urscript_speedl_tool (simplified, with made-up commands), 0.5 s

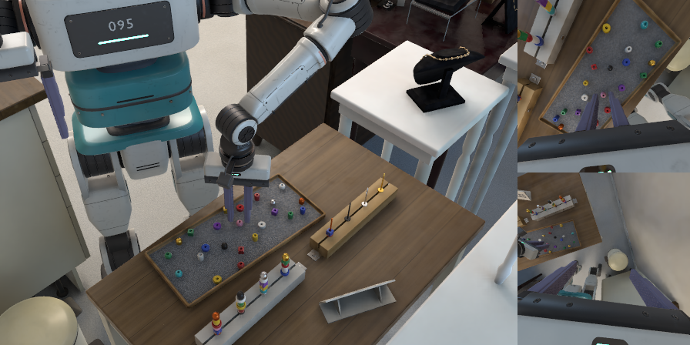R -378 582 644, 0 100 0, -95 0 -30, 128. L -42 927 775, 0 100 0, -100 -1 9, 25. Camera 966, 0 72 70, 100 0 0

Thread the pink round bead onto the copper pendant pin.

right: speedl(in_tool([0.000, 0.000, 0.000, 0.00, 0.00, 0.00]), a=5)
right: rq_move(0)
left: speedl(in_tool([0.001, -0.002, 0.027, 0.00, 0.00, 0.00]), a=5)
left: rq_move(206)
